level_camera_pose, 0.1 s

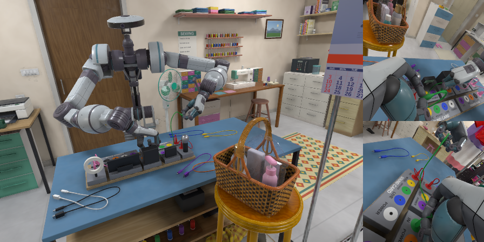R -176 508 926, 10 99 0, 90 -9 43, 0, tips 24 48 133, 27 69 135, 8 56 79. L -8 384 1080, -80 60 -8, -26 -22 94, 0, tips 25 -45 133, 28 -69 136, 8 -56 79. Base. Camera 576, -2 35 94, 100 4 0
R456627481510599500590491543000t500500500i500500500m500500500 L498596520420560492474478594000t500500500i500500500m500500500 B500500500

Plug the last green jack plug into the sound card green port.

R456630481510600500590491543000t502507497i501493497 Lt501495498i501507496m500500501
